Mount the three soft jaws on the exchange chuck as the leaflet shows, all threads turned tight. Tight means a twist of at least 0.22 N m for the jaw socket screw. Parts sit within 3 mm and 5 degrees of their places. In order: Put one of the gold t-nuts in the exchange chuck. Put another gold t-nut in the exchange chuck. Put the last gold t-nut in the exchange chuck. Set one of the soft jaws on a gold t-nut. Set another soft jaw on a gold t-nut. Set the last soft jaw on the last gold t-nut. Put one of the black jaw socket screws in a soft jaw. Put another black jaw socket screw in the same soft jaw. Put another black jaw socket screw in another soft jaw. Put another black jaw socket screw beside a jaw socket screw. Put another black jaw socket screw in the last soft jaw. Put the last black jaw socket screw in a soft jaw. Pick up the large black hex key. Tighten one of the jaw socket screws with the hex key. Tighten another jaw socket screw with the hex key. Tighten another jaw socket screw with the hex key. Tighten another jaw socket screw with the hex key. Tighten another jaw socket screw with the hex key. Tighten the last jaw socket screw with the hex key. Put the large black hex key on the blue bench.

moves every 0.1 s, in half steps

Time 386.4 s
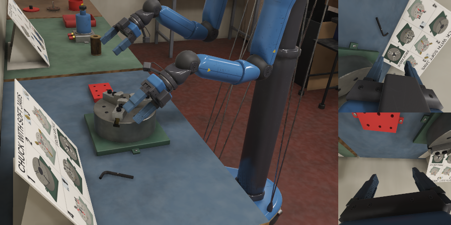C529 R448615580431558457559511420094e551611644 L480630477431559457462421453060e586612544

L500500502
hold
R500500500
hold
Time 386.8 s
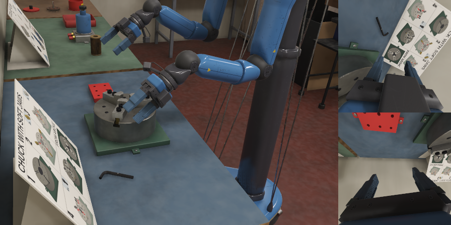C529 R448615580431558457559511420094e551611645 L480630477431559457462421453060e586612544

hold
hold
hold
hold
